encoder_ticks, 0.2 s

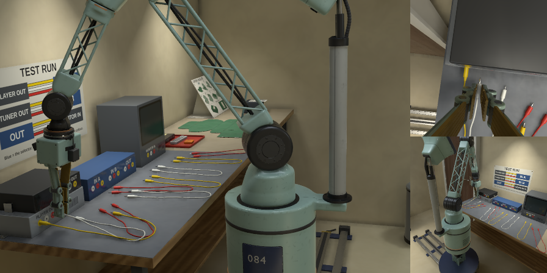R joints 69 29 122 -7 24 29, 248 -614 869, -1 -10 -99, -100 4 1, 11. Torso joints 16. Base. Camera 1545 311 1434, -92 -31 -23, -31 95 -5
2833,2372,3437,1972,2324,2382,11,16,0,0,2048

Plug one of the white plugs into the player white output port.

2837,2393,3424,1984,2314,2359,0,16,0,0,2048
